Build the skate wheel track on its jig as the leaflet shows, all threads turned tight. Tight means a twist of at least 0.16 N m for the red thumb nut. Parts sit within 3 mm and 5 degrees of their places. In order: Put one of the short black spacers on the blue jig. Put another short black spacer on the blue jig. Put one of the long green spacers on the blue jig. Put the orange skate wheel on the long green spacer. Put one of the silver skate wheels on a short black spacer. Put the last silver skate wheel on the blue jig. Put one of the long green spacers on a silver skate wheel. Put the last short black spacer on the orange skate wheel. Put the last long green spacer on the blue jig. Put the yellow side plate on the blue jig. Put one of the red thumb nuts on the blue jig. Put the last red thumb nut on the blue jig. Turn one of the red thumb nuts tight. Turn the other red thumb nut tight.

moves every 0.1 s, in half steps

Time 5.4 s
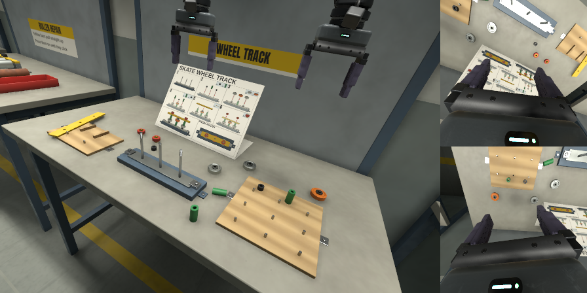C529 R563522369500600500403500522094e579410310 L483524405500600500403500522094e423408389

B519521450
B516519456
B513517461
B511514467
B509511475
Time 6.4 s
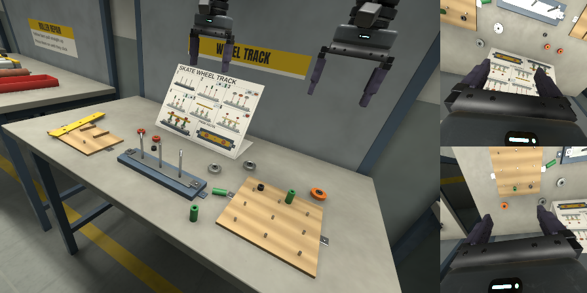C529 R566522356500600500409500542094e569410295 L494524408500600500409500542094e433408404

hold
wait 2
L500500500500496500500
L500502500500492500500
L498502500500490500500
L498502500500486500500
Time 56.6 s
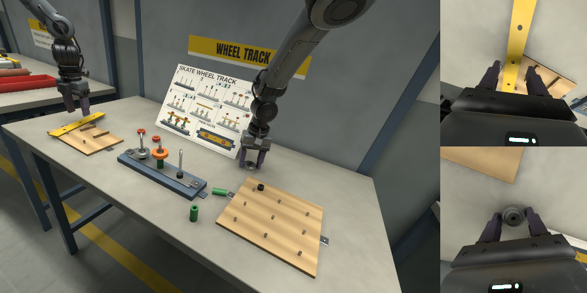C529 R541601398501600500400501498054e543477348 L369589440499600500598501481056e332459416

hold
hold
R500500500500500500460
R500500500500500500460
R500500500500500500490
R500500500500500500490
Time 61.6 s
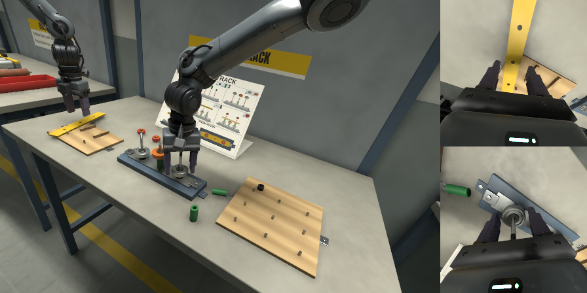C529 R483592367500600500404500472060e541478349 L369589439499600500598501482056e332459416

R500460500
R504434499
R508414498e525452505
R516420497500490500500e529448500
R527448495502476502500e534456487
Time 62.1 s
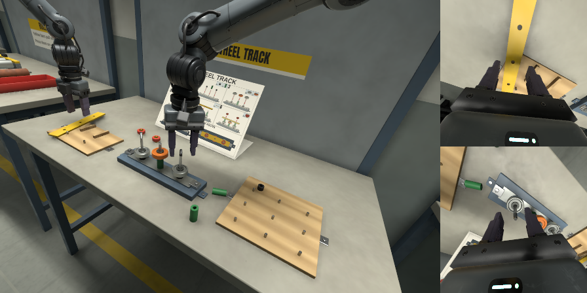C529 R485574367500600501405500469039e548469349 L369589440499600500598501482056e332459416

R535478491504468501500
R537500491507464503500
R533514493507462505500
R533520493505464503500
R529522494505464503500
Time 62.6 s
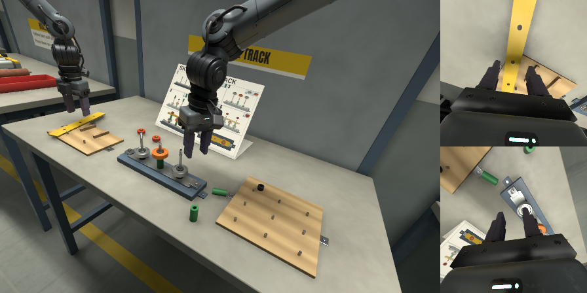C529 R494574365496600506420500439038e557463340 L369589439499600500598501481056e332459416

R529524494505464505500
R529526492505464505500
R527526493505462505500e518506460
R529526494505462505500e517508460
R529524492504464507500e514502469
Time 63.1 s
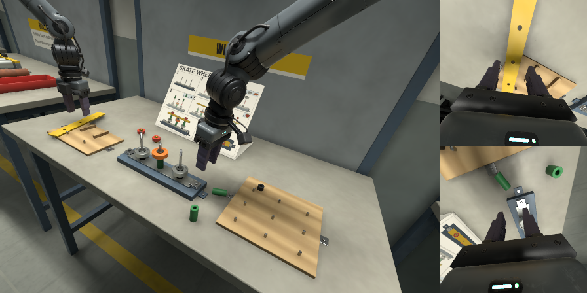C529 R502581363489599507446500416038e562464330 L369589440499600500598501482056e332459416

R529524492504464507500e512508467
R527524493503464505500e508510470
R529524490503464505500
R529524492504462507500e504508481
R529526492501468506500e502512481
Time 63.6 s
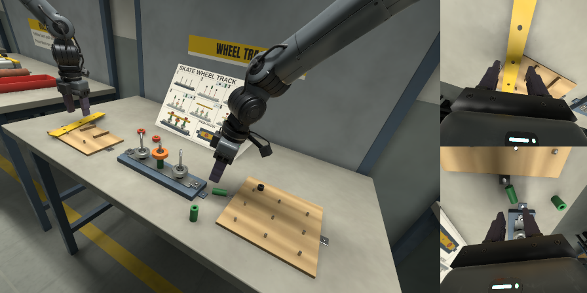C529 R510587361480598505479500402038e564466323 L369590440499600500598501481056e332459416

R529524492501478504500
R522518496500488502500
hold
R500502500500498500500
R500500500
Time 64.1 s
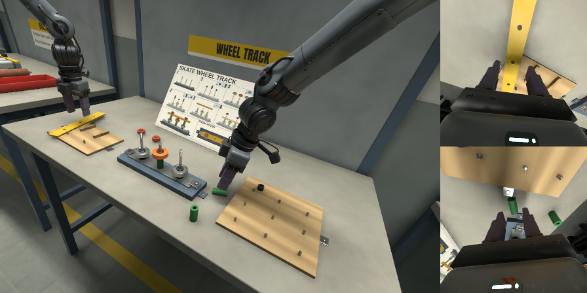C529 R514591360478597502490500401038e564467322 L369590439499600500598501481056e332459416

hold
R500506500
R498522500
R498534500
R498538498
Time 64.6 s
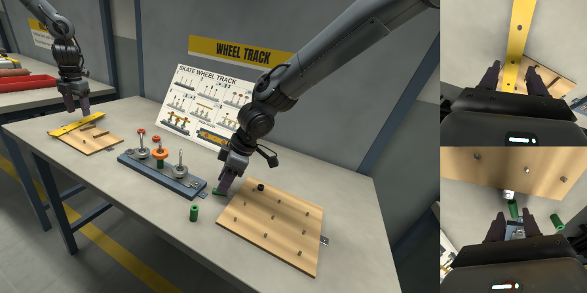C529 R514596360478597502490500400038e563470323 L369589439499600500598501481056e332459416

R500534500500502500488
R500526500
R502514500
R502506500
hold
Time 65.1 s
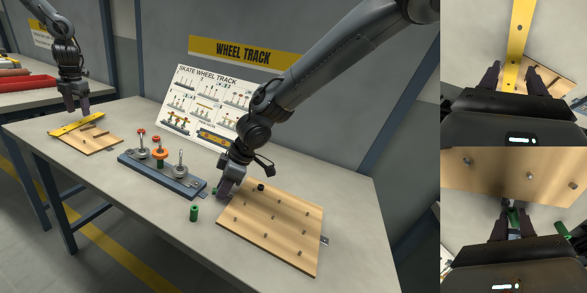C529 R514602360478597502489500401026e560474324 L369589439499600500598501481056e332459416

hold
R498498500500500500474
hold
R500500500
hold
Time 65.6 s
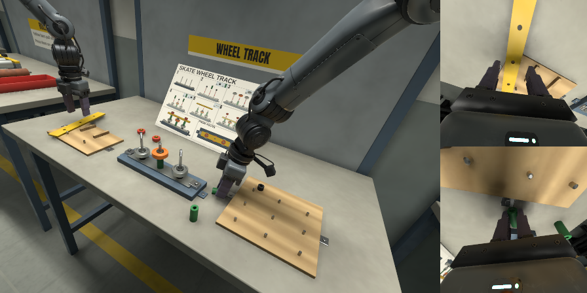C529 R514601360478597502489500401018e560474324 L369589439499600500598501481056e332459416

R500488500
R498464500
R496448501502496502500
R490444500507490503500e521466484
R486452503512484508500e520468480
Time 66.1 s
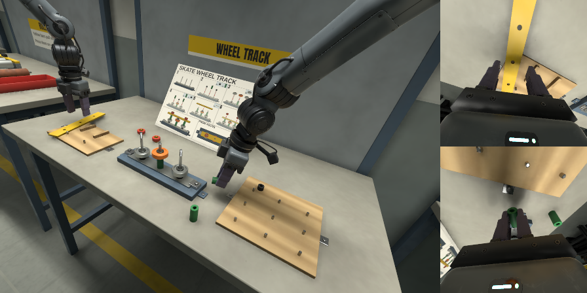C529 R512590360476597505494504400018e564468321 L369590439499600500598501481056e332459416

R487468505518480511500e516480470
R487478505523476512500e512496459
R486484503522474510500e511502455
R489484504524476509500e509498464
R489484504526476509500e508494468
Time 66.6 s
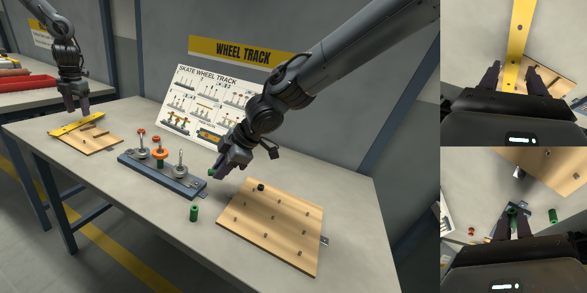C529 R509584361464592518516525404018e568465311 L369589439499600500598501482056e332459416

R489484504526476507500
R487486505528478507500
R487486505527478505500
R486486503529478502500
R487486505531480502500
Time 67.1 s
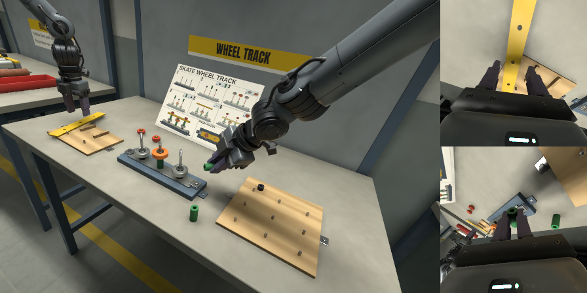C529 R505580362455583533534550420018e569464304 L369589440499600500598501481056e332459416

R487486505531482502500e500508467
R487486505531482500500e499510465
R487486505530484498500
R487486505532484496500
R487486505534486495500
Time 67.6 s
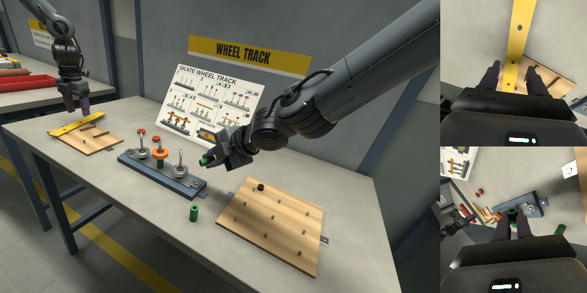C529 R502577364450572548546569445018e569466297 L369589440499600500598501482056e332459416

R487488505533488493500
R487488505533488491500
R487486505533490489500
R487488505533490489500
R487488505532492487500
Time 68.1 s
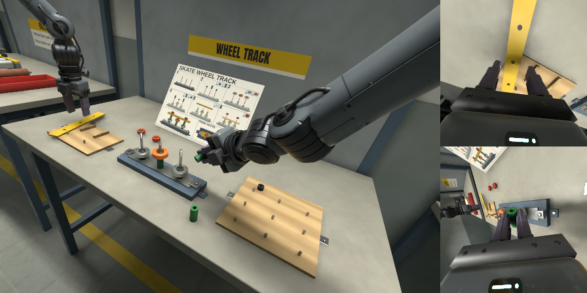C529 R498573365450559563558577474018e568470293 L369589439499600500598501482056e332459416

R487488505532494486500
R487488505531496484500
R489488504531498482500
R489488504529498480500e485528487
R489488504528500478500e485528489
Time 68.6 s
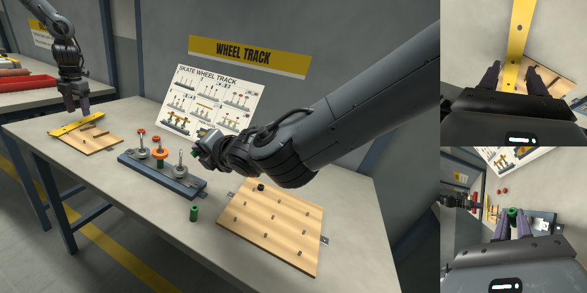C529 R495570366457547577571570497018e565476291 L369589439499600500598501481056e332459416

R489488504528500478500
R489488504526502476500
R490488502526504475500
R490490502523506473500
R491490504521506473500
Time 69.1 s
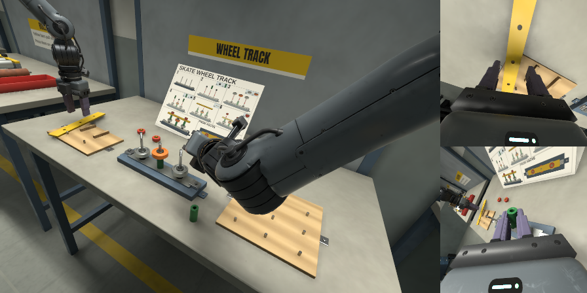C529 R492567367469536588586550509018e560484290 L369589439499600500598501482056e332459416

R489488504521506471500
R489490504520508469500
R490490502518508470500
R490490502515510471500
R490490502512510469500
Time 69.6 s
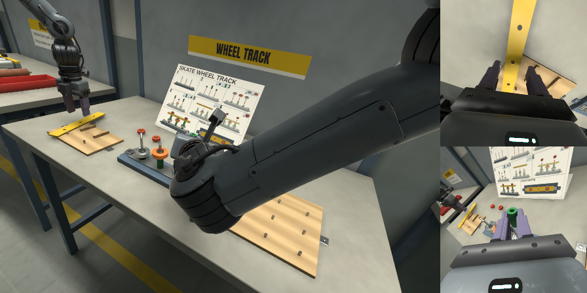C529 R489564368485528595597522509018e552494290 L369589439499600500598501481056e332459416

R486490503512510467500e462538493
R482490504512512467500e456540482
R476494501507510476500e457536478
R474504501504504487500e465528478
R482508502e476518482
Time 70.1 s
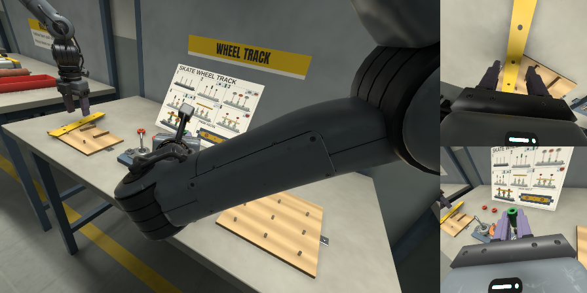C529 R484562369498523597600500502018e542503286 L369590439499600500598501481056e332459416

R490506500
hold
hold
hold
R500508500
R500516498
